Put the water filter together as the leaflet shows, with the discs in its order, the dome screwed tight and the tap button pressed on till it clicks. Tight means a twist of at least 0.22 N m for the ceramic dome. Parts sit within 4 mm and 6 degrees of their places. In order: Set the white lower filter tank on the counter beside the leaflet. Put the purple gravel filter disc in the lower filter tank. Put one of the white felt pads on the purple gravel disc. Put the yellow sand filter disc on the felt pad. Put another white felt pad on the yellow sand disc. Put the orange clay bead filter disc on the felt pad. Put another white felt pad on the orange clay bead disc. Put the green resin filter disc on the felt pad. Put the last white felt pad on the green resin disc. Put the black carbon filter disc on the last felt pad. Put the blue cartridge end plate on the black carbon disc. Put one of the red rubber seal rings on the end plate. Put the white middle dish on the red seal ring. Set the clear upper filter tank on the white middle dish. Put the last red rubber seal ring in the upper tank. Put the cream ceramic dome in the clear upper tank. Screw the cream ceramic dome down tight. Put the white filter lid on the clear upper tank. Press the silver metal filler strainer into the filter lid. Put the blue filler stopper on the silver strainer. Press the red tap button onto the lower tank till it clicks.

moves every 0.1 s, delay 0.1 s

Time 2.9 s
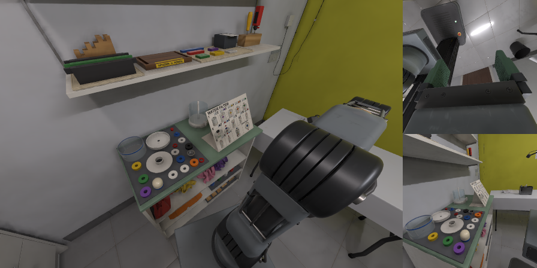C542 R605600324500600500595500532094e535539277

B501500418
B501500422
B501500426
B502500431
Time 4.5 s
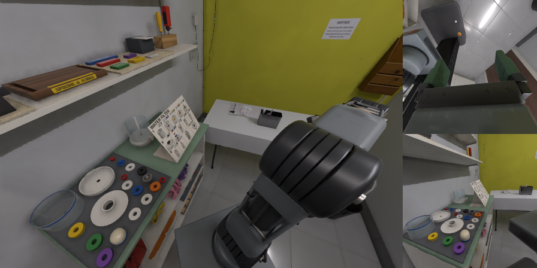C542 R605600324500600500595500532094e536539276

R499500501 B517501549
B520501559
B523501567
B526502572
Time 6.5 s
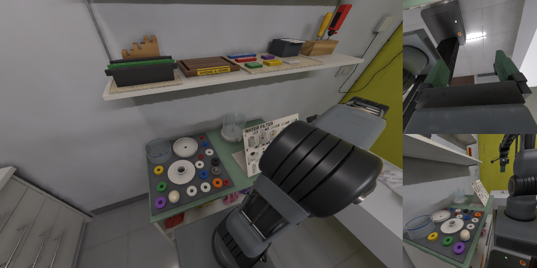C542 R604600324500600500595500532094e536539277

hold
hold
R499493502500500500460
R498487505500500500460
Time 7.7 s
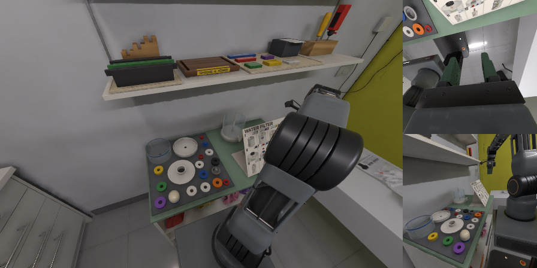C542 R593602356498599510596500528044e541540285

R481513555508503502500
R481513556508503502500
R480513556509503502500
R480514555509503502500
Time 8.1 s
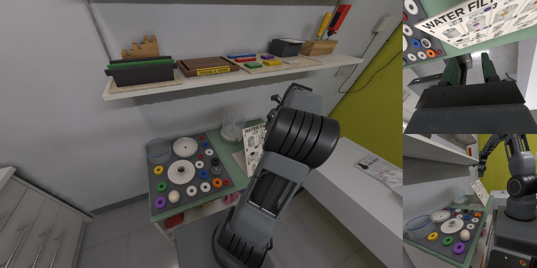C542 R586607379496598520597499524044e544544296

R480514555509504502500
R481514556508504501500
R481514556508503501500
R481514555508503502500
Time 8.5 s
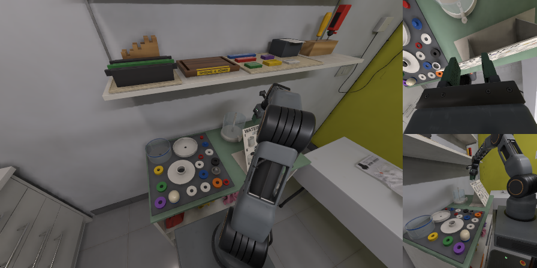C542 R578613402495595531598499519044e546550309

R481514555508503502500
R481514555508503501500
R481515555507502501500
R481515554506502501500
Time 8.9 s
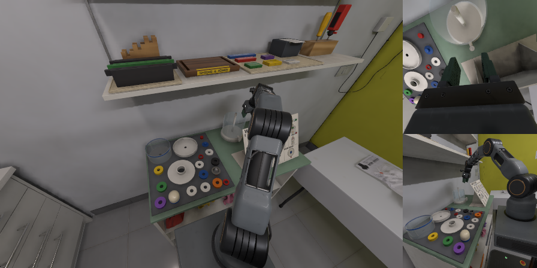C542 R570618424495591541599499515044e546560323

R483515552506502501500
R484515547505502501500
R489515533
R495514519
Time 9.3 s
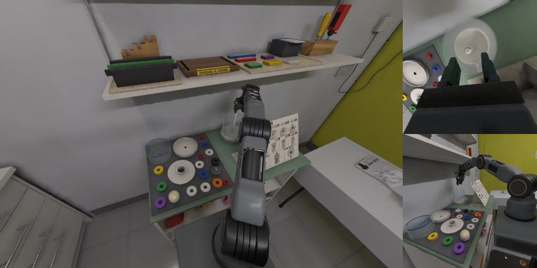C542 R563624445494588546599500512044e546578338

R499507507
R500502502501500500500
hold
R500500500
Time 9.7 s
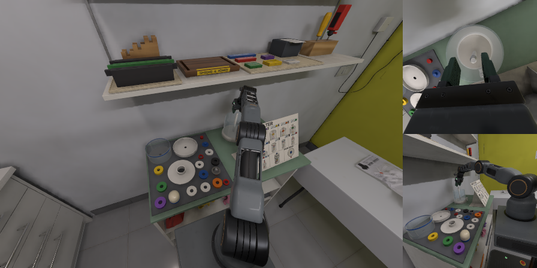C542 R562627448494588547599500512044e545586342

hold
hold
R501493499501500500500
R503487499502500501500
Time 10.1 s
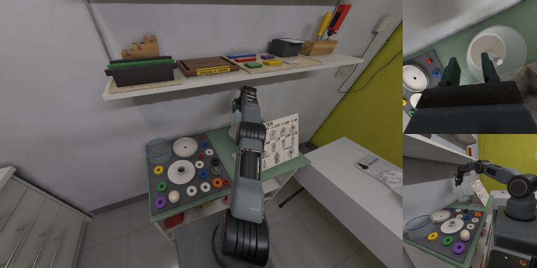C542 R562627448494588547599500512044e545586342

R510489499505500502500
R516497501507500502500
R514506503505500501500
R507511505
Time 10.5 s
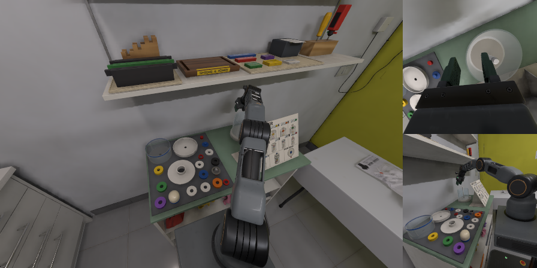C542 R566624448493584554599501512044e547582340

R502509504501500500500
hold
hold
hold
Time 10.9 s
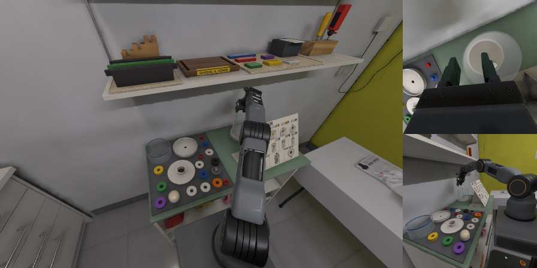C542 R567627449492583555599501512044e548584340

hold
R501490500500501500500
R504480500500503500500
R514479500500507500500
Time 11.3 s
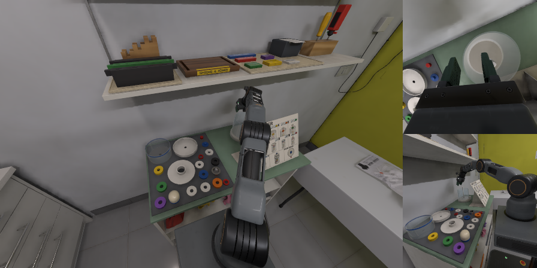C542 R568624449493583555599501511044e548584340

R523487499500510500500
R529501499500511500500
R528512499500511500500
R519518500499508500500
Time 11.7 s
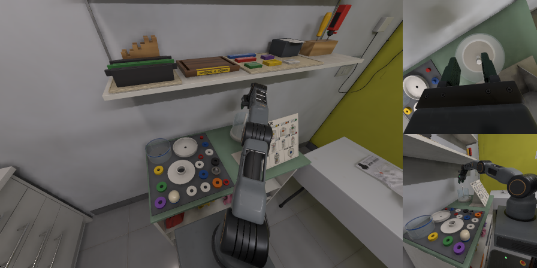C542 R577621449501583555600501497044e551587341

R509517500
R502511500
hold
hold
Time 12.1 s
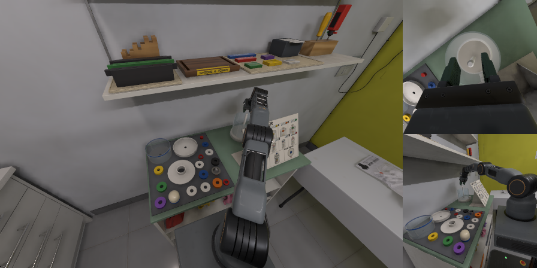C542 R581627448503584555600501492044e552589341

R500500500
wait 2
R499508500
R498516500
R498521500
R499521500
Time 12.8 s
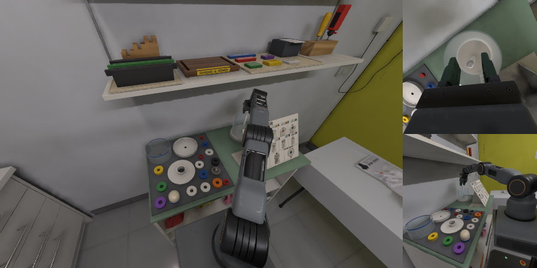C542 R581630449503584555600501492044e552589341

R500519500
R500514500
R500507500
R500502500
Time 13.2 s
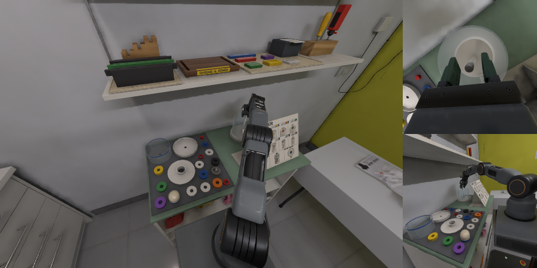C542 R580638449503584554600501492044e552590341

hold
hold
hold
R500500500500500500463
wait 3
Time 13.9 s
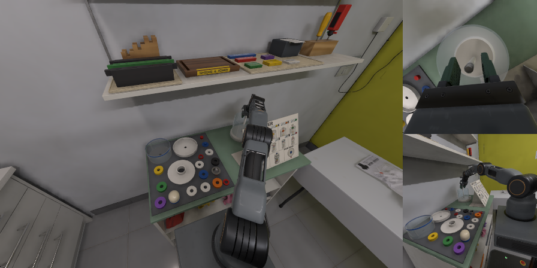C542 R581638449503584555600501492039e552590341

hold
hold
hold
hold
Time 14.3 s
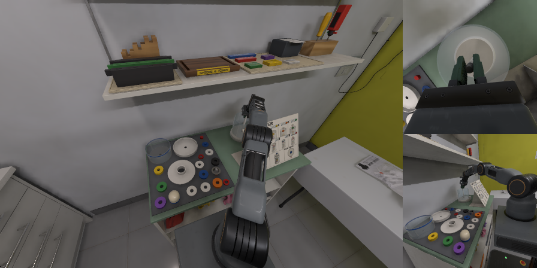C542 R580638449503584555600501492016e552590341

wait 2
R499489501
R495480502
R482474500
R469477495
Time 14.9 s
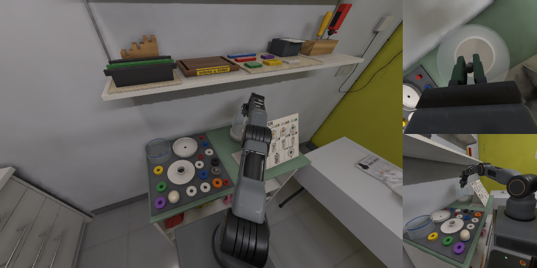C542 R579635449503584554600501492016e551590341

R460483484
R457491472
R458496462
R461500458
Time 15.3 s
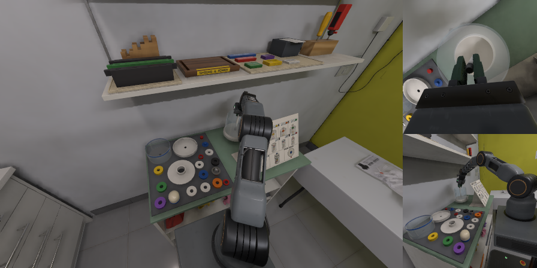C542 R563631441504584555600501492016e544574335

R465501458
R470502460
R478502468
R487502478
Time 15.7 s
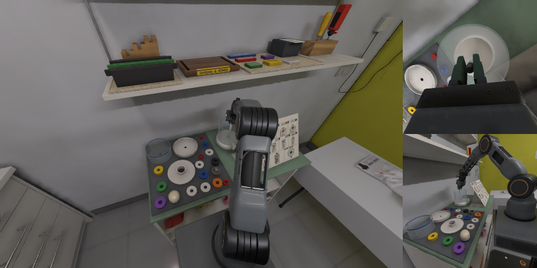C542 R549634425503584554600501492016e537558323

R494499490
R498497497
hold
hold
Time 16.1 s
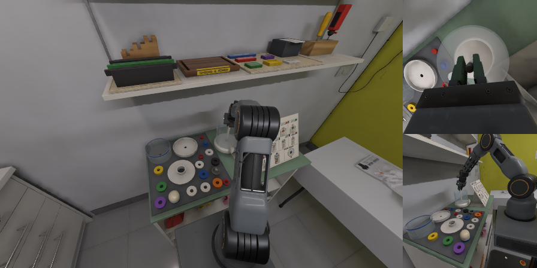C542 R546635421503584554600501492016e535555319

hold
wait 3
R500495498
hold
hold
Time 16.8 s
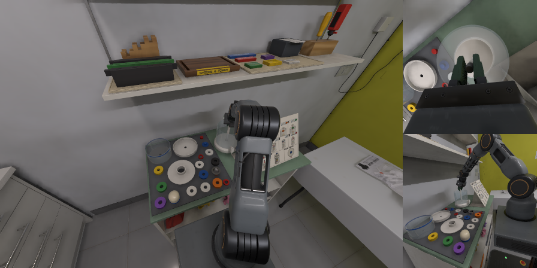C542 R546635421503584554600501492015e535555319

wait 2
R500497500
R499499501501500499500
R499500501501501499500
R500501499501501499500
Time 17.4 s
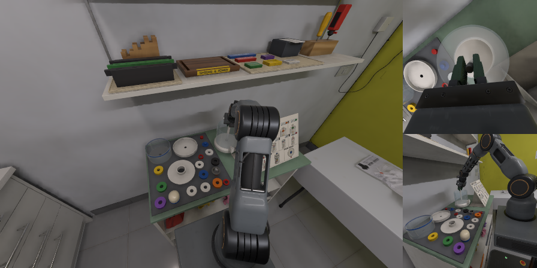C542 R546636422504584555600501492015e535555320

R500500498
R500501498
R500501499
R500501499
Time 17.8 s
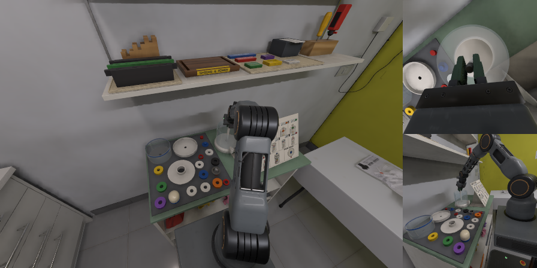C542 R546637422505583555600500491016e535556320

R500501498
R500502498
R500497499
R500497498
hold
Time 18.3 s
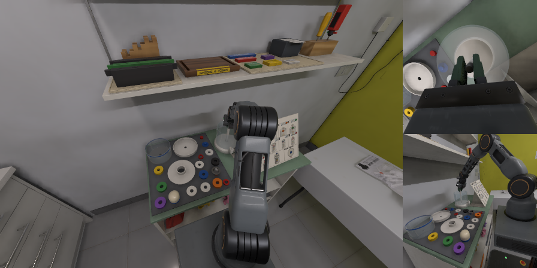C542 R546638422505583556600500491016e535556321

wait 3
R500496498
R500494498
R500492498500502500500
R500491499501505500500
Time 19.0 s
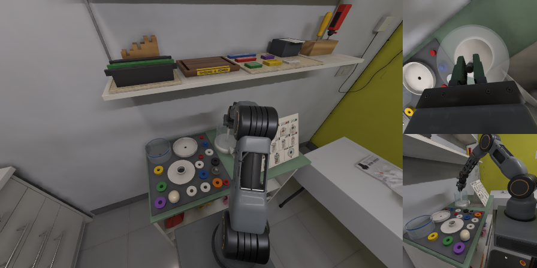C542 R546638422505583555600500491016e535556321

R500492500501509500500
R499494500501512500500
R499495499500515500500
R499496498500517500500
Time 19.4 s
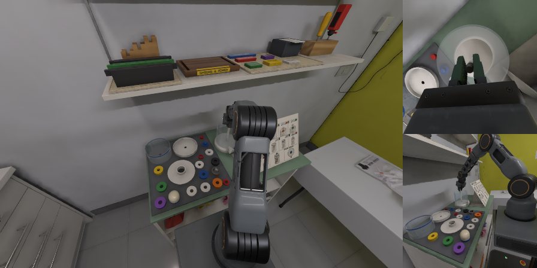C542 R546637422512583554598500479016e533556320

R500496498501518500500
R500496499501517500500
R500497499501516500500
R500499499500514500500
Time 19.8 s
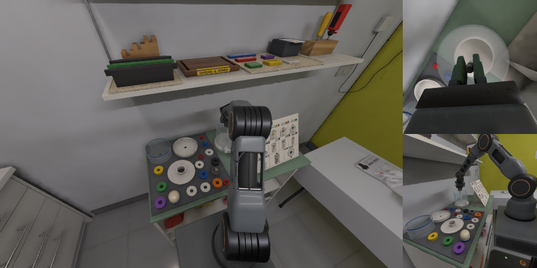C542 R547636422525583550590500455016e531557322

R500499499500512500500
R499499498501507500500
R499499498501503500500
R499499498
